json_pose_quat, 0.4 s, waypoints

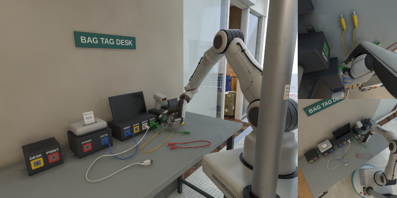R 609 209 913, 9 97 -24, -41 -18 -89, 6, tips 21 47 177, 22 86 178, 9 62 105, -14 57 94, -31 55 85. Base. Camera -342 519 1268, 95 -23 -20, -24 -97 -5
{"arm": {"position": [0.609, 0.209, 0.913], "rotation": [0.610, -0.763, 0.192, 0.096], "gripper": 0.006, "thumb": [0.021, 0.047, 0.177], "index": [0.022, 0.086, 0.178], "middle": [0.009, 0.062, 0.105], "ring": [-0.014, 0.057, 0.094], "little": [-0.031, 0.055, 0.085]}, "base": [0.000, 0.000, 0.000]}

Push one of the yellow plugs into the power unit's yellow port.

{"arm": {"position": [0.619, 0.166, 0.928], "rotation": [0.558, -0.697, 0.442, 0.085], "gripper": 0.000, "thumb": [0.023, 0.065, 0.172], "index": [0.025, 0.068, 0.173], "middle": [0.009, 0.062, 0.102], "ring": [-0.014, 0.058, 0.091], "little": [-0.030, 0.056, 0.082]}}
